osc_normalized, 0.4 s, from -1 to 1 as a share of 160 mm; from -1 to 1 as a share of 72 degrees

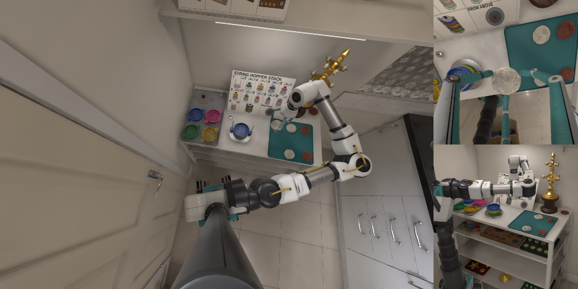R 396 -456 203, 1 0 -100, -87 -48 -1, 69, tips 0 -40 199, 35 21 199, -36 21 199. Base. Camera 47 -21 1016, 33 -5 -94, -17 -99 -1

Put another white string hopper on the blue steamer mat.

[0.170, 0.538, 0.067, -0.001, 0.002, 0.056, 0.38, 0.000, 0.000, 0.000, 0.003, -0.007, -0.005, 0.000, 0.000, 0.000, 0.000, 0.000, 0.000]
